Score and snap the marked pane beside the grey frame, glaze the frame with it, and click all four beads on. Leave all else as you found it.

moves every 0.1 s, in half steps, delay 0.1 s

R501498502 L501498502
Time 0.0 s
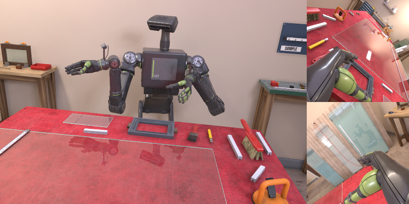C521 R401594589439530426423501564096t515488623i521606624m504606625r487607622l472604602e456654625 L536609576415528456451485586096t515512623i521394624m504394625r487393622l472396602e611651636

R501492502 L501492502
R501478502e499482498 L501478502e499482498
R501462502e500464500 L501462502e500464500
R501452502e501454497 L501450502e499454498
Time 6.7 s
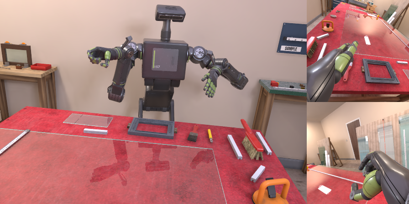C521 R443572545486548413412454489015t516524609i518565605m506543573r490540565l479539558e456631616 L569604580425566491490502599029t556396574i526357597m505347602r482355598l460377586e649609659

R590496455514462526500t500494498i498508503m500500502r500500501l500500501e502482484 L551512509500522477500
R593500460514464526500t500495500i499507502e492480483 L551512509500522477500
R594504464513464528500e494480484 L551514509500522477500
R595508469513464528500e502482486 L551514509498522475500
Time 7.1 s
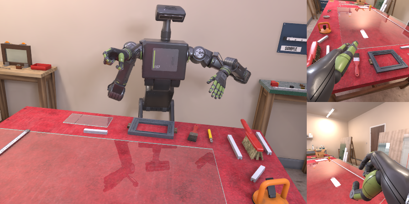C521 R462572536498555417427442464021t516521606i517572607m506543574r490540566l478539559e456628613 L579607582435576501505503600029t556396574i526357597m505347602r482355598l460377586e653603663

R598510472511464530500 L551512509498522475500
R599514476511462530500 L549512509500522477500
R598516482513462530500 L547512508500522477500
R599520486512462532500 L539510508499518481500
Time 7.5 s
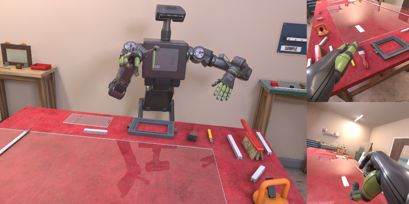C521 R483576529506564424454434441023t516520607i517573607m506543574r490540566l478539559e457624610 L592611583450586509521502598029t556396574i526357597m505347602r482355598l460377586e654598665

R600524490510462534500 L529506507500512485500
R598530496508462533500e498476485 L515502506500506492500
R595534500508462533500e487466480
R590540503510462534500e492468482 L498498501
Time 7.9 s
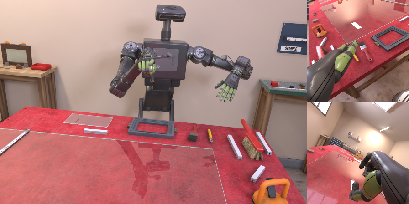C521 R508583526509574433495433426023t516520607i517573607m506543574r490540566l478539559e458618605 L598612584459590512529500596029t556396574i526357597m505347602r482355598l460377586e655597665

R589544506509462535500
R588548510509460535500
R585552516509460535500e508472484
R576556517509460535500e496466483
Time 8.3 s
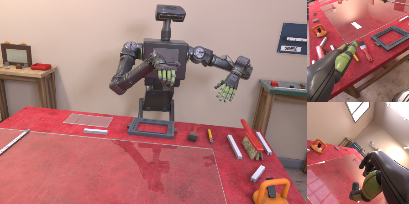C521 R526593527507581441530442424023t516520607i517573607m506543574r490540566l478539559e460614603 L598612584459590512529500596029t556396574i526357597m505347602r482355598l460377586e655597665

R566562517509462535500e506470485
R559566519508462535500
R556570523508460535500
R546574520509462535500
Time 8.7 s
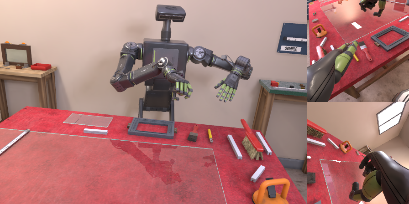C521 R542610531500586449568463437023t516520607i517573607m506543574r490540566l478539559e463608599 L597612584459590512529500596029t556396574i526357597m505347602r482355598l460377586e655597665

R538576520509462535500
R525580517509462535500
R515580514510464534500
R504568509509470529500
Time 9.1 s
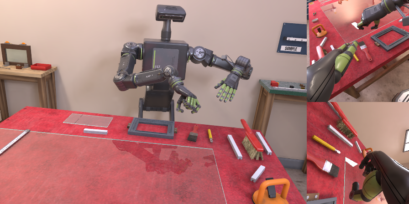C521 R548625534491589455588486455023t516520607i517573607m506543574r490540566l478539559e466606599 L598612584459590512529500596029t556396574i526357597m505347602r482355598l460377586e655597665

R499552506507478522500
R497528505503488511500
hold
hold
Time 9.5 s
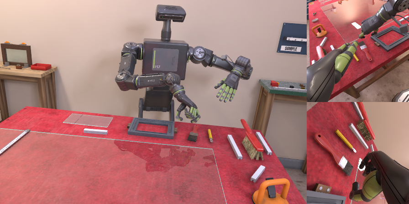C521 R548635535485589457594500467023t516520607i517573607m506543574r490540566l478539559e468606598 L597612584459590512529500596029t556396574i526357597m505347602r482355598l460377586e655597665

hold
R498498501500500500500
hold
L497496503
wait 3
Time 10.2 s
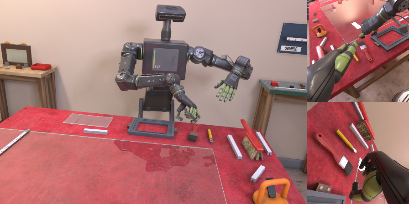C521 R548635535485589457594500467023t516520607i517573607m506543574r490540566l478539559e468606598 L597612584459590512529500596029t556396574i526357597m505347602r482355598l460377586e655597665

B502500505
B509499519
B517497537
B524496551
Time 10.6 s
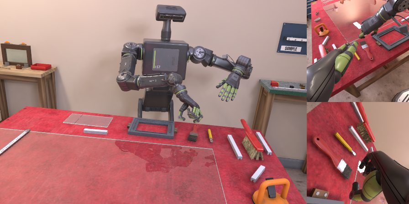C521 R556634534488589456596500472023t516520607i517573607m506543574r490540566l478539559e473606592 L603612586458590510524500597029t556396574i526357597m505347602r482355598l460377586e655597669

B527496556
B525497553
R499496502 B519498542
B511499524
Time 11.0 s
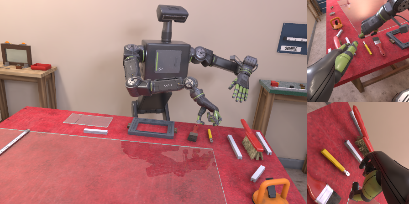C521 R579636529494589455599500488023t516520607i517573607m506543574r490540566l478539559e488606574 L617613587457590504508500600029t556396574i526357597m505347602r482355598l460377586e656597679

hold
hold
hold
hold
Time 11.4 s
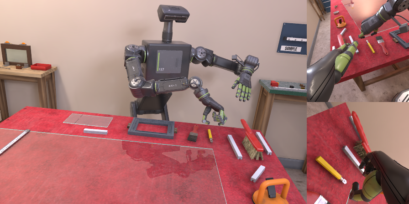C521 R581634530495589455599500489023t516520607i517573607m506543574r490540566l478539559e489606573 L617612589457590503507500600029t556396574i526357597m505347602r482355598l460377586e656596680

hold
hold
hold
hold
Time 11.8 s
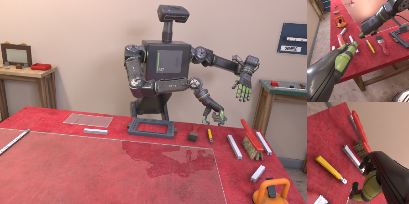C521 R581635529495589455599500489023t516520607i517573607m506543574r490540566l478539559e489606573 L618612588457590503507500600029t556396574i526357597m505347602r482355598l460377586e656597680

hold
hold
R490540502
R484576505
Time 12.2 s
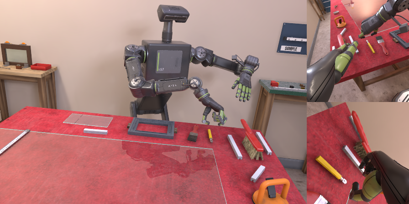C521 R581635529495589455599500489023t516520607i517573607m506543574r490540566l478539559e489606573 L618612588457590503507500600029t556396574i526357597m505347602r482355598l460377586e656597680

R487576504
R492550503
R495524502
R497506501
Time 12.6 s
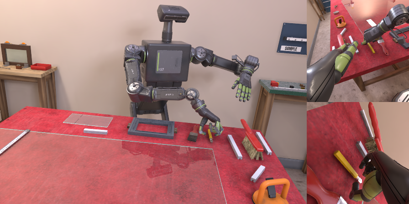C521 R579650530495589455599500489023t516520607i517573607m506543574r490540566l478539559e486613576 L618612588457590503507500600029t556396574i526357597m505347602r482355598l460377586e656597680

hold
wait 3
R496496503
R496494503
hold
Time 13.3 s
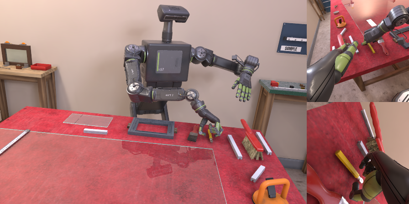C521 R578650530495589455599500489023t516520607i517573607m506543574r490540566l478539559e486613576 L618612588457590503507500600029t556396574i526357597m505347602r482355598l460377586e656597680

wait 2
R497500501
R497504501
R496510503
R496510503
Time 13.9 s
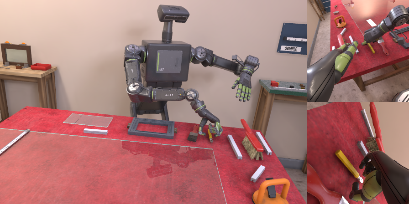C521 R578651530495589455599500489023t516520607i517573607m506543574r490540566l478539559e486614577 L618612588457590503507500600029t556396574i526357597m505347602r482355598l460377586e656597680

R497508501
R500508500
R499510502
R497510501
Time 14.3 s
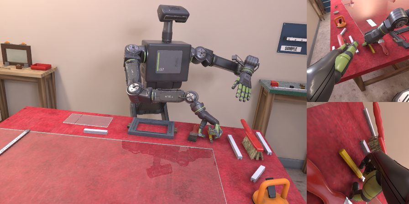C521 R578653530495589455599500489023t516520607i517573607m506543574r490540566l478539559e486615577 L618612588457590503507500600029t556396574i526357597m505347602r482355598l460377586e656597680

R497498501
hold
hold
hold
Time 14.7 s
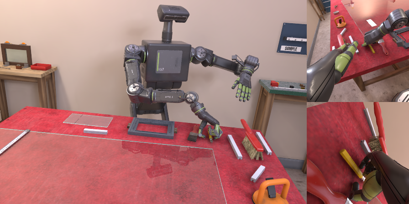C521 R578654530495589455599500489023t516520606i517573607m506543574r490540566l478539559e486615577 L618612588457590503507500600029t556396574i526357597m505347602r482355598l460377586e656597680

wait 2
R497498501500502500500t501505500i500496501
R500498500
R503500499500502500500i501495500
Ri501495500
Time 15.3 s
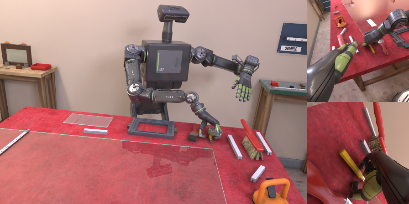C521 R579653530495589455599500488019t517524607i517571608m506543574r490540566l478539559e487615577 L618612588457590503507500600029t556396574i526357597m505347602r482355598l460377586e656597680

R500500500t500502500
Ri500495500
Rt500503500i500495500
Rt501503500i501495500
